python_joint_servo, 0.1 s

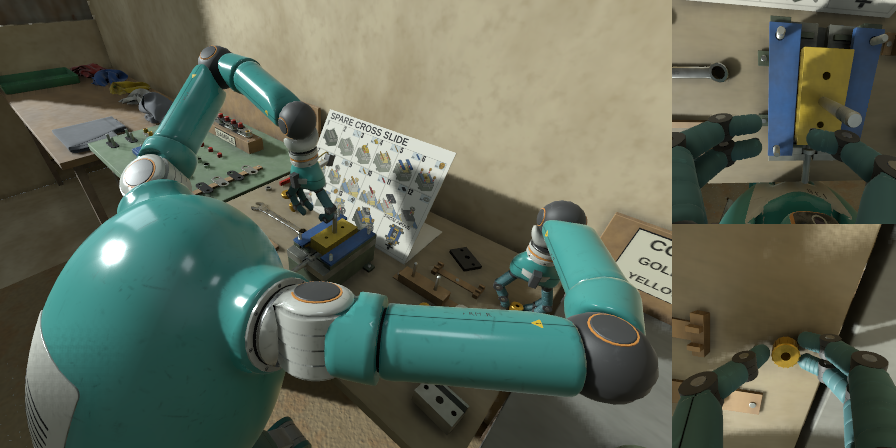R joints 99 87 -71 91 -82 86 -77, 537 -396 864, 0 0 -100, 25 -97 0, 26, tips 0 -22 146, 12 21 146, -12 21 146. L joints 145 59 -85 130 -67 76 9, 344 43 980, 10 -7 -99, -1 -100 7, 36, tips 0 28 130, 12 -26 131, -12 -26 130. Torso joints 378. Base. Camera -96 -437 1453, 58 54 -61, 69 -72 2
right.servo_j([1.724, 1.519, -1.241, 1.587, -1.434, 1.495, -1.344])
right.gripper.move(0.026)
right.move_thumb(0.000, -0.022, 0.146)
right.move_index(0.012, 0.021, 0.146)
right.move_middle(-0.012, 0.021, 0.146)
left.servo_j([2.527, 1.034, -1.487, 2.270, -1.161, 1.325, 0.159])
left.gripper.move(0.036)
left.move_thumb(0.000, 0.028, 0.130)
left.move_index(0.012, -0.026, 0.131)
left.move_middle(-0.012, -0.026, 0.130)
torso.move(0.378)
base.move(0.000, 0.000, 0.000)

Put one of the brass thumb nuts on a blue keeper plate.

right.gripper.move(0.016)
right.move_thumb(0.000, -0.017, 0.146)
right.move_index(0.012, 0.016, 0.146)
right.move_middle(-0.012, 0.016, 0.146)
left.move_middle(-0.012, -0.025, 0.130)
